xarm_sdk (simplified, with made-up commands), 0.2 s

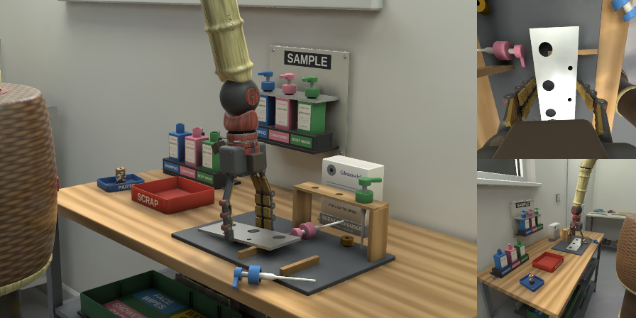R 572 -112 36, 3 -9 -100, -96 -26 0, 87. Base. Camera -69 -1326 517, 44 87 -23, 89 -45 1
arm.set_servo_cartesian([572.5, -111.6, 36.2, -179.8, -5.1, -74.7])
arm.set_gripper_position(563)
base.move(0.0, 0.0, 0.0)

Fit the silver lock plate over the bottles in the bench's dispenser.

arm.set_servo_cartesian([572.0, -112.4, 45.4, -179.8, -5.1, -74.7])
arm.set_gripper_position(509)
base.move(-0.1, 0.0, 0.0)
